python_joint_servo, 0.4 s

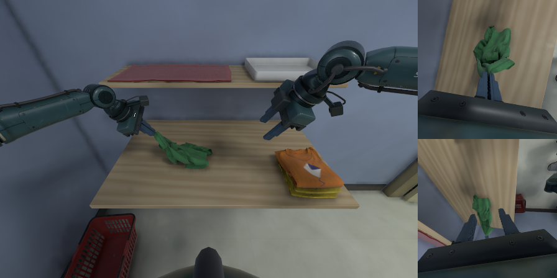R joints 122 52 -112 109 -75 59 -39, 494 -163 1087, 33 34 -88, -94 1 -35, 49. L joints 89 47 -91 80 97 -56 -64, 616 218 985, 38 -38 -84, -91 0 -41, 3. Torso joints 400. Base. Head 0 38. Camera 116 0 1341, 79 0 -62, 0 -100 0
right.servo_j([2.125, 0.906, -1.956, 1.903, -1.308, 1.037, -0.680])
right.gripper.move(0.049)
left.servo_j([1.557, 0.828, -1.597, 1.405, 1.701, -0.979, -1.125])
left.gripper.move(0.003)
torso.move(0.400)
base.move(0.000, 0.000, 0.000)
head.move(-0.001, 0.663)

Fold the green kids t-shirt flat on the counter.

right.servo_j([2.115, 0.908, -1.963, 1.910, -1.321, 1.025, -0.675])
left.servo_j([1.551, 0.829, -1.606, 1.405, 1.700, -0.964, -1.127])
left.gripper.move(0.000)
torso.move(0.414)
head.move(-0.002, 0.662)
